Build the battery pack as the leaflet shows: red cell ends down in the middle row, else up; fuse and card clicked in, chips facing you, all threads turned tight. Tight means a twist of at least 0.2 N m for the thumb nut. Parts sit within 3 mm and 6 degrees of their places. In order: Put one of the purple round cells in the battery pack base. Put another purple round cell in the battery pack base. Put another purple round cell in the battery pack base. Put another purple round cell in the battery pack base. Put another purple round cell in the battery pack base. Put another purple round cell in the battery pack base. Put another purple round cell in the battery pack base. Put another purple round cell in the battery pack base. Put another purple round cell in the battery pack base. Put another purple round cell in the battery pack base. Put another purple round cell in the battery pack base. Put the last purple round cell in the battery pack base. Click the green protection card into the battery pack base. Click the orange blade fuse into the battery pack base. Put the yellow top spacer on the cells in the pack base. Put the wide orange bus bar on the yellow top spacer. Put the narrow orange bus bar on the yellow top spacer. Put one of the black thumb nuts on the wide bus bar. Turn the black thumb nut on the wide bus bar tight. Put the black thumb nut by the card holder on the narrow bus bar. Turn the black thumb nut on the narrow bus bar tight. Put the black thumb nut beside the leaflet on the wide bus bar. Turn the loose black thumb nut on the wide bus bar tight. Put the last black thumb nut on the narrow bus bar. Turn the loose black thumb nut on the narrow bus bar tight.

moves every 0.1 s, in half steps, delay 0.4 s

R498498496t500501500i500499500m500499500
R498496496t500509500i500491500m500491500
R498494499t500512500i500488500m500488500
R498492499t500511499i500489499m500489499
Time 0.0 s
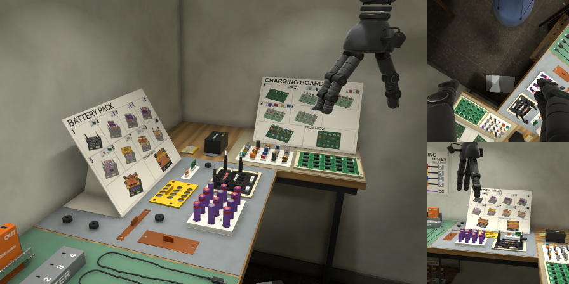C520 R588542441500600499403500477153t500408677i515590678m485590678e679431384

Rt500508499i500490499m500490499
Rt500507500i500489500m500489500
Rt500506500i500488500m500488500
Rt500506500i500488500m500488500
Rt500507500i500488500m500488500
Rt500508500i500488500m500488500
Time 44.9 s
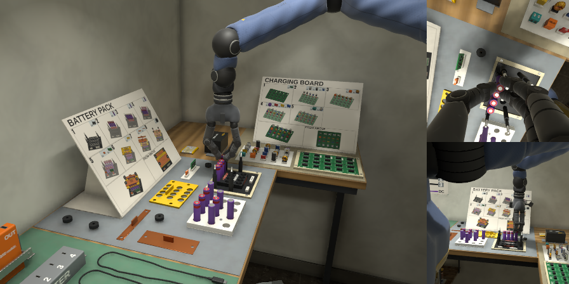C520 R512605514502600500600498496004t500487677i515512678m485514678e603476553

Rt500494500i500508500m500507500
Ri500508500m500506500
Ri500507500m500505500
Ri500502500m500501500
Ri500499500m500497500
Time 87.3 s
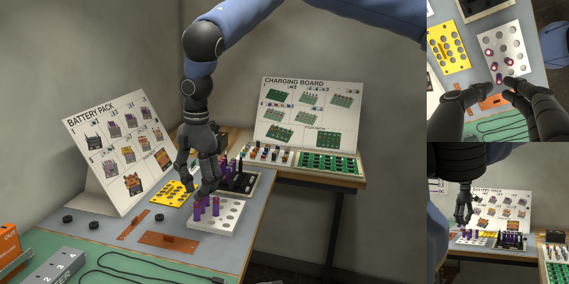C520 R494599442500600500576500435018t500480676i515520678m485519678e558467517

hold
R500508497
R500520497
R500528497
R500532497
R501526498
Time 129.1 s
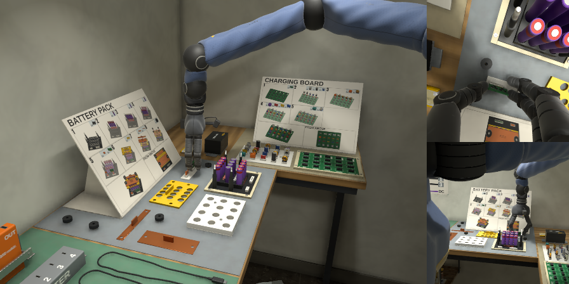C520 R489618525500600500494500400035t500470678i515525678m485531679e587489548

Rt500520494i500492498m500478494
Rm500477493
Rt500518494
hold
R501494496
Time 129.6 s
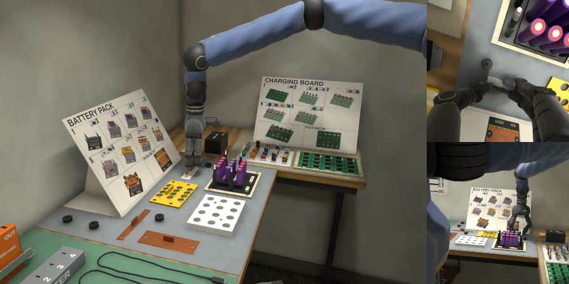C520 R489618525500600500494500400028t500474675i515515673m485532678e587489548

R501480496
R504460495
R513426497t500519494i500498500m500475493
R526406503t500509498i500496500m500492499
R548414511t500487507i500509505m500510506e553464521
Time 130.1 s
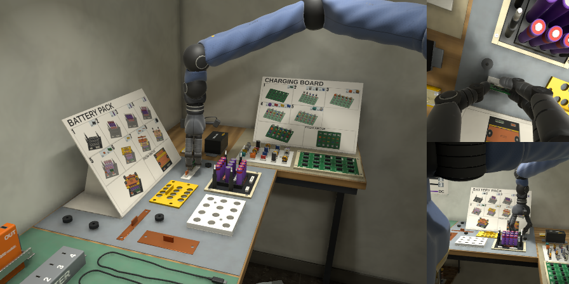C520 R489617525500600500494500400026t500474675i515512673m485532678e587489548

R542454509e537482515
R520486504e513496506
hold
hold
Rm500501500
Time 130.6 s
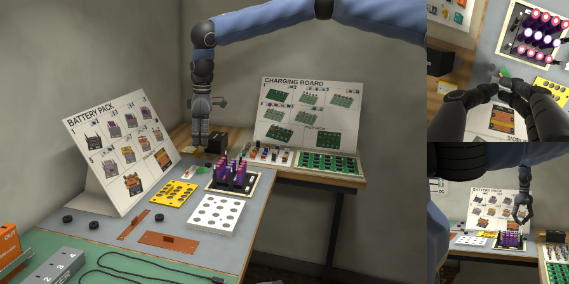C520 R496599527499600500494500400012t500483675i515517677m485517677e598481552

hold
hold
hold
hold
hold
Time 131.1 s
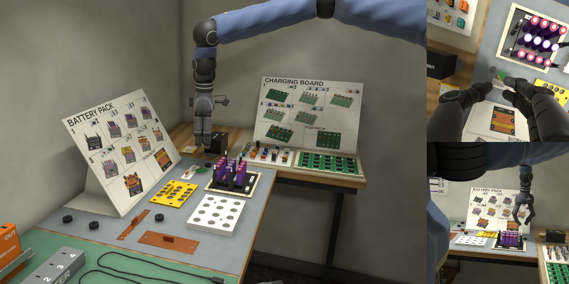C520 R496599527500600500494500400020t500478677i515520678m485521678e598480552

hold
R500504497503492500500
R498512496506484502500
R496524492512472505500
R495532491515460507500
R492540491516450508500
R494542492517448511500e500512503
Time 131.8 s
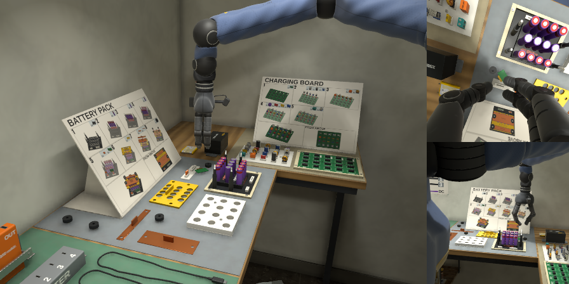C520 R496600527500600501498501400020t500478677i515520678m485521678e597481551

R495544493515454513500
R495542496511464512500e511534512
R496534499506478508500e508546512
R497522500502490504500e509538511
R500510500502496501500e503524505
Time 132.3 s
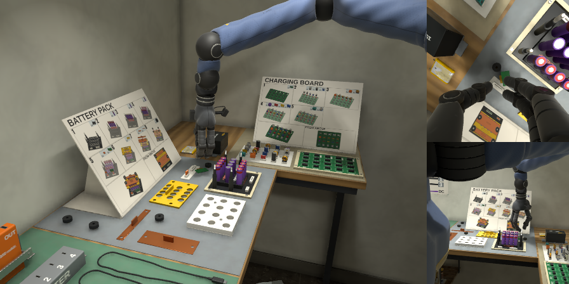C520 R494609526492599511532513406020t500478677i515520678m485521678e596482551

hold
hold
hold
hold
R501500498
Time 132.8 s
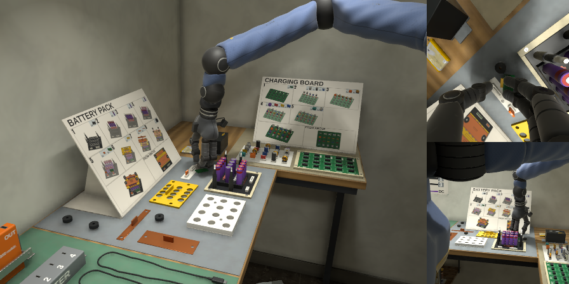C520 R493618526484598515549521415020t500478677i515520678m485521678e597489553

hold
R500502497
R500502497
R503504497499500502500
R503502497
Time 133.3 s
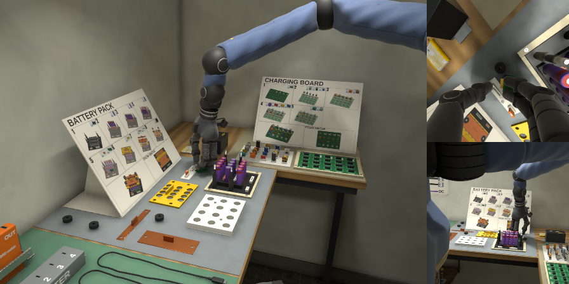C520 R493618526484598515548521415020t500478677i515520678m485521678e597490553

R501496498500500500500
Ri500502501
hold
hold
hold
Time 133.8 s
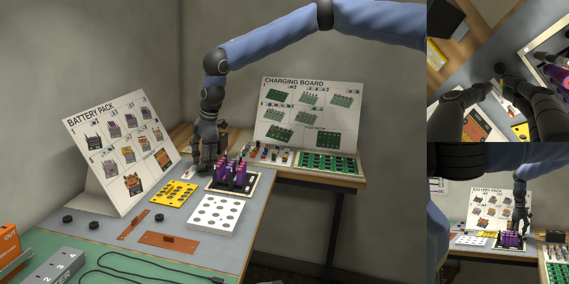C520 R493619526484598514548520415020t500478677i515520678m485521678e597490553

Ri500502500
hold
hold
R501500498
hold
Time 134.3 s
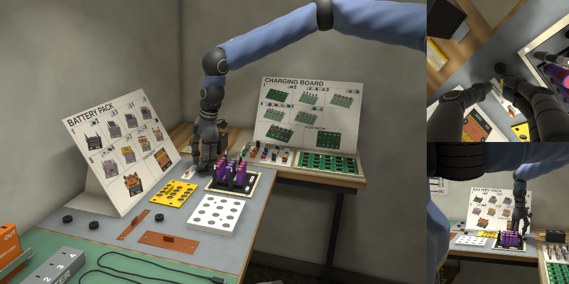C520 R493619526484598514548520415020t500478677i515520678m485521678e597490553

R500500497i500502501
R501502496502502501500
R502500494502506501500
R505500491500510500500i500503502
R505502488500512500500
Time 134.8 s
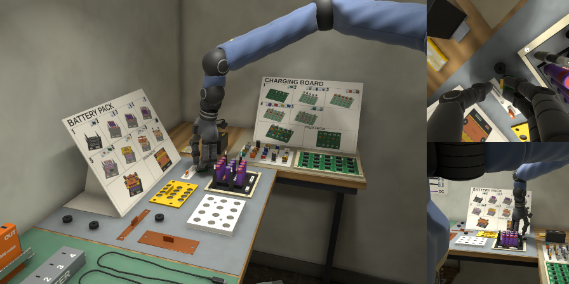C520 R493619526484598514548520415020t500478677i515520677m485521678e597490553

R506502487499514502500
R507502485499514502500i500506503m500502501
R509502486500514500500i500507503m500503501
R506502487500516500500i500509503
R506504487500516500500i500510503m500502501
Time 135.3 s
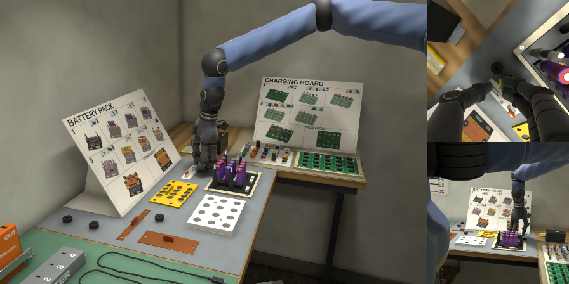C520 R493619524485598516541521411018t500478677i515517677m485519677e596491553

R503504487500516500500i500509503
R503502487500516500500i500508503
R503502487500518500500i500505501
R503502487500518500500
R502502486500518500500
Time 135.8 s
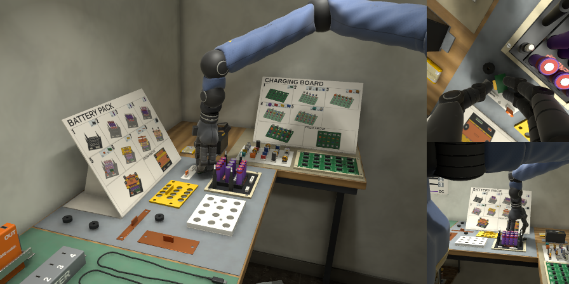C520 R495619522487598517529521407021t500478677i515521678m485521678e594491552

R500502487500520500500i500506502
R500502487500520500500m500499499
R500500487500518500500
R500502487500518500500i500508503
R502502488502518501500
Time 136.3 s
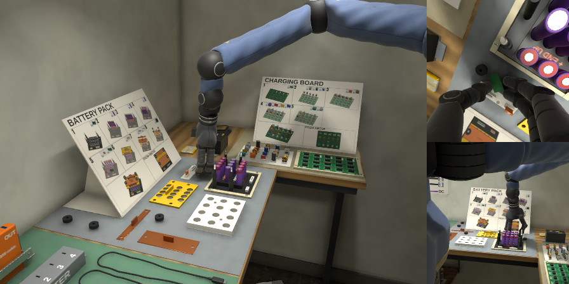C520 R495620519490598519512520403020t500478677i515520677m485522679e590492550

R502502486502520501500i500509503
R502504488500518500500i500510503
R501504490500514500500
R502502491i500511503
R501502493499504502500i500512504
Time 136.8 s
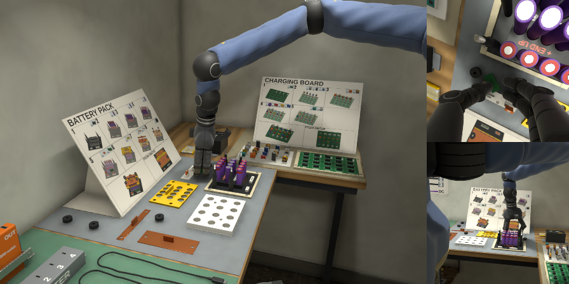C520 R495620517493598521496521402019t500478677i515519677m485521678e586493548

Ri500513504
hold
R501496498500500500500i500514504
R501486496
R502474491500498500500
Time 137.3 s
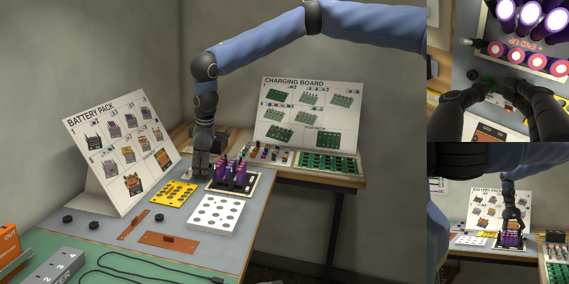C520 R495620516495598521489520403019t500478677i515518677m485521678e585494547

R504450495497488500500i500507502
R505420504491476498500i500495499
R506408515485468496500i500491497e542446515
R505410519482462493500i500490497e536434507
R502418523484462492500e529446503
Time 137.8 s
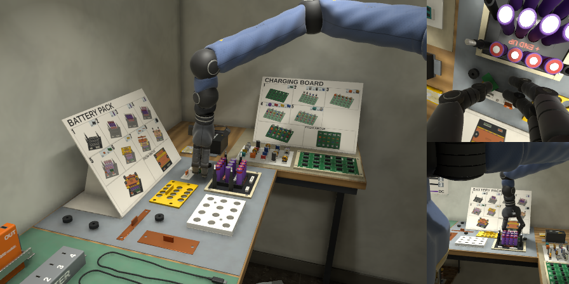C520 R495615515495598520493519402026t500478677i515532681m485521678e587491548

R501428524485462490500
R500446518489470491500
R500464513492482494500
R502480504497490497500
R501490498
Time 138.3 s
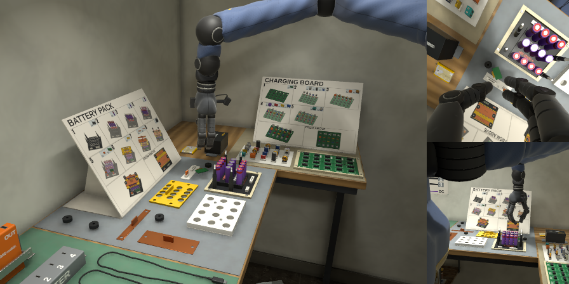C520 R496593520497600504527505404021t500478677i515522678m485521678e597477551

hold
hold
hold
hold
Rt500498501i500501501m500502501
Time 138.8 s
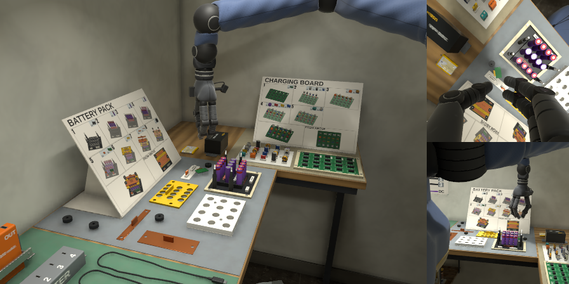C520 R496588522499600500536501407021t500478677i515521678m485521678e598476551

Rt500486505i500513504m500514505
Rt500464507i500534506m500532506
Rt500446502i500557501m500554502
Rt500449496i500553496m500551497
Rt500465493i500536494m500535495
Rt500483495i500517495m500519495
Rt500492497m500509497
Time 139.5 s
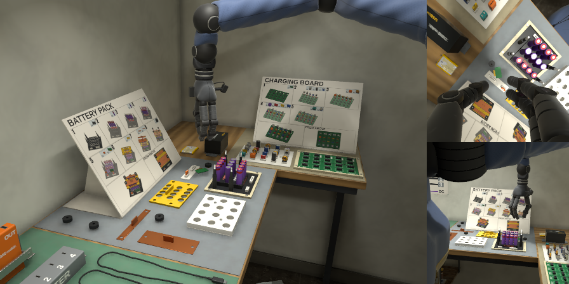C520 R496588522499600500535501406067t500454683i515543684m485542684e598476550

hold
Rt500505500i500495500m500496500
R501498498t500512500i500488500m500489500
Rt500512500i500488500m500489500
R503500497t500510499i500489499m500490499
